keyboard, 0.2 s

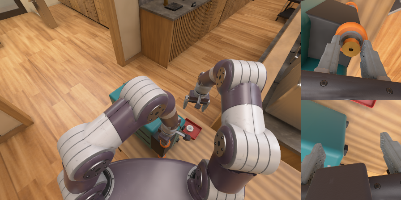R 249 660 435, -1 100 -1, 98 0 -18, 94. L 81 718 265, -1 100 0, -58 -1 -82, 35. Base. Camera 1045, 0 80 60, 100 0 0

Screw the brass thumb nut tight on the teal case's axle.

L> f1 x35
